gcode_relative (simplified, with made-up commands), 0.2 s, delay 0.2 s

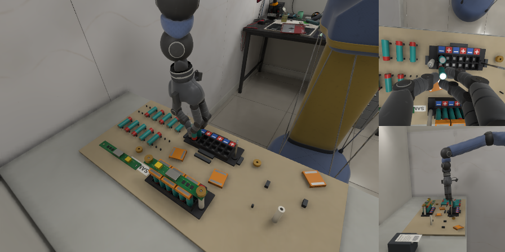R 747 -537 110, -5 7 -100, 15 99 6, 3, tips 0 -16 176, 15 16 178, -15 3 175. Base. Camera 1147 -312 529, -64 -37 -67, -46 88 -5

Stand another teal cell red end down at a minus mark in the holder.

G91 G1 X-0.9 Y-0.4 Z-3.7 A0.0 B0.0 C0.0 S0.0
